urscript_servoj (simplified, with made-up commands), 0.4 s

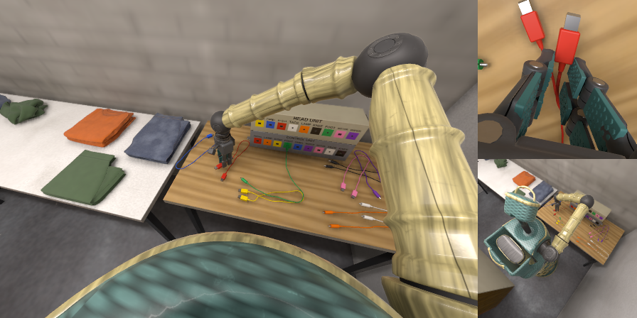R joints 110 -4 56 95 -70 -55 -53, 620 244 63, 0 0 -100, 64 77 0, 18. Torso joints 677. Base. Camera 125 23 702, 62 19 -76, 30 -96 0
servoj([1.9146, -0.0740, 0.9796, 1.6597, -1.2133, -0.9647, -0.9315])
rq_move(214)
set_torso([0.677])
set_base([0.000, 0.000, 0.0000])

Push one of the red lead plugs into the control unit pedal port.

servoj([2.0476, -0.0300, 0.8699, 1.7541, -1.0969, -0.8552, -0.1577])
rq_move(254)
set_base([0.000, 0.000, 0.0002])
